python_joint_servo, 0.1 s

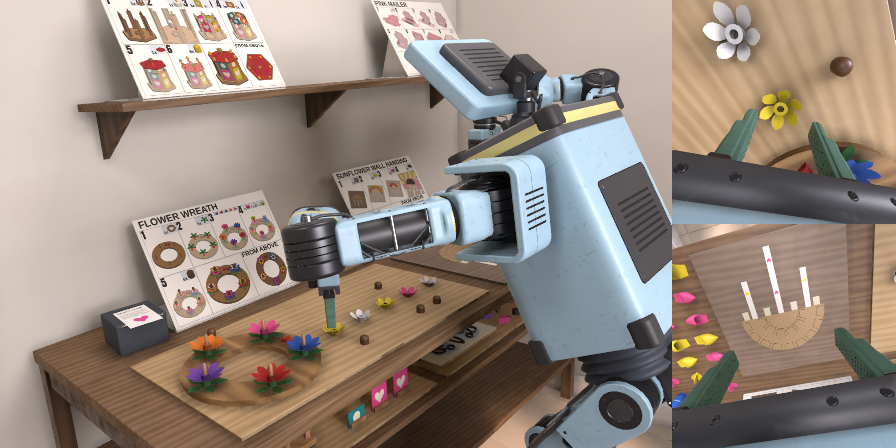R joints 4 121 34 112 119 -86 36, 424 -370 285, 0 0 -100, 0 100 0, 110. L joints 110 68 -95 121 -98 82 -79, 418 324 58, 0 0 -100, -73 68 0, 59. Torso joints 405. Base. Camera -467 1177 600, 68 -69 -26, -72 -69 -6
right.servo_j([0.069, 2.113, 0.595, 1.947, 2.079, -1.507, 0.625])
right.gripper.move(0.110)
left.servo_j([1.912, 1.189, -1.652, 2.109, -1.713, 1.429, -1.385])
left.gripper.move(0.059)
torso.move(0.405)
base.move(0.000, 0.000, 0.000)

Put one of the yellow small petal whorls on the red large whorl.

left.servo_j([1.897, 1.176, -1.656, 2.113, -1.728, 1.415, -1.366])
